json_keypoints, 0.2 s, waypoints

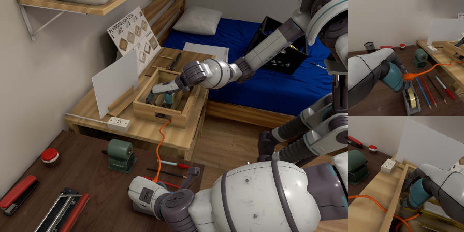R 675 243 41, 12 20 -97, 99 -5 11, 35, tips 22 28 154, 34 83 155, 9 83 154. L 542 663 93, 7 -53 -84, -100 -4 -6, 10, tips 21 -36 153, 24 -76 155, 9 -56 78. Base. Camera 380 1038 764, 20 -72 -66, -95 -30 4
{"right": {"points": [660.8, 219.2, 158.1, 648.4, 244.3, 38.3, 702.5, 241.6, 44.5], "thumb": [22.0, 27.8, 153.9], "index": [33.8, 82.6, 154.7], "middle": [9.0, 82.9, 154.4]}, "left": {"points": [533.2, 727.2, 194.2, 527.0, 662.9, 92.0, 556.6, 664.0, 93.8], "thumb": [21.3, -35.7, 152.6], "index": [24.3, -75.8, 155.1], "middle": [8.8, -55.7, 78.2]}, "base": [0.0, 0.0, 0.000]}

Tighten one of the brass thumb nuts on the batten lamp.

{"right": {"points": [681.2, 209.9, 157.9, 672.8, 235.4, 38.5, 720.5, 233.0, 44.3], "thumb": [22.0, 34.9, 152.9], "index": [33.8, 82.7, 154.7], "middle": [8.9, 82.3, 154.7]}, "left": {"points": [533.9, 727.2, 193.8, 532.4, 663.0, 92.0, 552.3, 663.8, 93.2], "thumb": [24.3, -57.7, 145.5], "index": [27.7, -53.0, 147.1], "middle": [8.8, -55.2, 78.8]}, "base": [0.0, 0.2, 0.000]}
